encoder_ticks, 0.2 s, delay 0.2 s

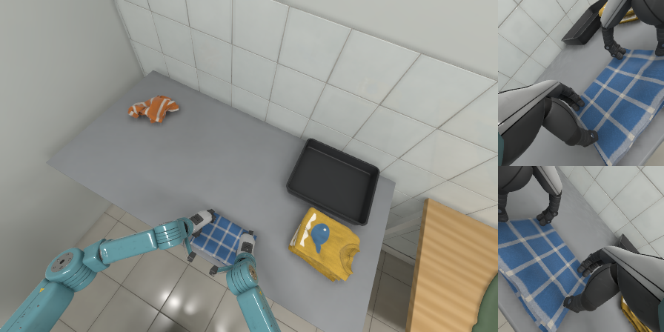R joints 92 21 -79 77 51 -67 47, 684 -79 814, -1 0 -100, 98 21 -1, 55, tips 15 11 125, 21 81 125, 4 82 126. L joints 82 19 -61 77 42 -74 38, 684 90 813, -1 0 -100, -98 21 1, 55, tips 15 -12 124, 21 -82 125, 4 -82 125. Torso joints 165. Base. Camera 549 -97 1692, 45 16 -88, 45 -89 7
3099,2291,1149,2924,2628,1291,2578,55,15,11,125,21,81,125,4,82,126,2981,2267,1350,2927,2521,1202,2476,55,15,-12,124,21,-82,125,4,-82,125,165,0,0,2048

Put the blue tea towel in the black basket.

3096,2285,1150,2907,2633,1297,2567,55,15,11,125,21,81,125,4,82,125,2982,2261,1350,2912,2524,1206,2470,55,15,-12,124,21,-82,125,4,-82,125,165,0,0,2048
